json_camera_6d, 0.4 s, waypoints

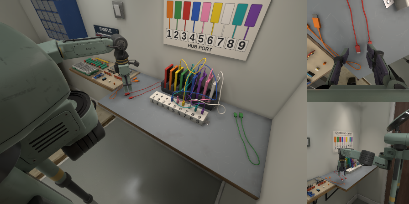R -153 -95 826, 4 75 66, 28 63 -73, 50. Base. Camera 534, -4 -75 -66
{"arm": {"position": [-0.153, -0.095, 0.826], "rotation": [0.959, -0.215, 0.184, 0.280, 0.627, -0.727], "gripper": 0.050}, "base": [0.000, 0.000, 0.000]}

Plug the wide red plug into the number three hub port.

{"arm": {"position": [-0.150, -0.063, 0.856], "rotation": [0.959, -0.215, 0.184, 0.280, 0.627, -0.727], "gripper": 0.028}, "base": [0.000, 0.000, 0.000]}
